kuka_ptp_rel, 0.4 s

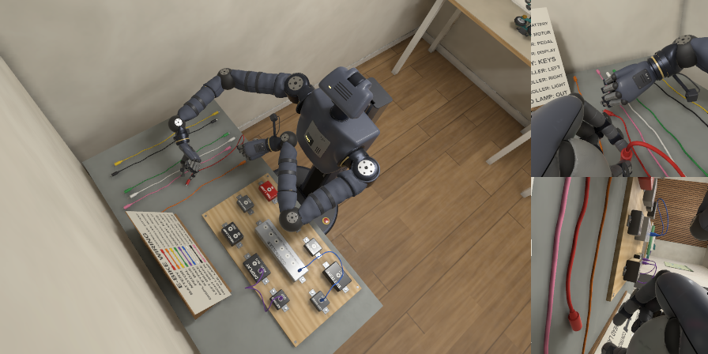R joints 63 51 -70 75 138 -61 -148, 617 -198 59, 64 53 -56, -63 78 2, 10, tips 15 29 124, 15 65 126, 6 43 74, -10 41 66, -21 39 59. L joints 76 4 -84 128 24 -97 122, 372 -162 159, 14 -57 -81, -98 0 -18, 0, tips 13 -37 122, 18 -57 124, 6 -45 63, -10 -42 56, -21 -38 54. Torso joints 644. Base. Camera 831 455 1448, -33 -31 -89, -84 53 12

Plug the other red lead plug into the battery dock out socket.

R: PTP_REL {A1 -0.78, A2 -0.33, A3 0.06, A4 -0.06, A5 -0.17, A6 0.51, A7 -0.50}
L: PTP_REL {A1 -0.01, A2 0.04, A3 0.01, A4 -0.01, A5 0.01, A6 0.05, A7 -0.02}
